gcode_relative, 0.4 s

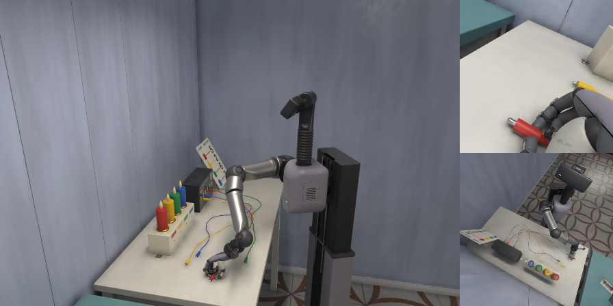R 484 198 -3, 25 38 -89, 83 -55 0, 2, tips 15 28 89, 15 48 91, 6 36 61, -9 34 54. Base. Camera 625 1319 881, -18 -93 -31, -98 19 -1

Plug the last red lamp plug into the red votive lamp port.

G91 G1 X-1.9 Y-0.3 Z25.4 A1.0 B0.6 C-3.0 S0.0
M100 (thumb) -0.1 -6.1 4.7
M100 (index) -1.6 5.5 6.4
M100 (middle) 0.0 0.1 -2.3
M100 (ring) 0.0 0.0 -1.5
